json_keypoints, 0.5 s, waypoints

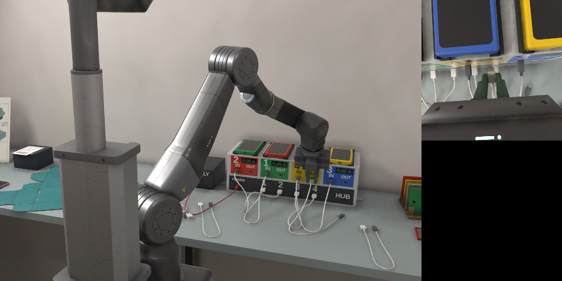R 650 -326 102, 42 0 -91, 0 -100 0, 15. Base. Camera -848 -440 641, 92 29 -27, 31 -95 1
{"arm": {"points": [598.8, -325.6, 210.8, 649.5, -308.4, 102.0, 649.6, -343.3, 102.1]}, "base": [0.0, 0.0, 0.000]}

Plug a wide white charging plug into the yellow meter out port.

{"arm": {"points": [610.8, -325.9, 210.5, 662.3, -315.5, 102.2, 662.3, -335.5, 102.1]}, "base": [0.0, 0.1, 0.000]}
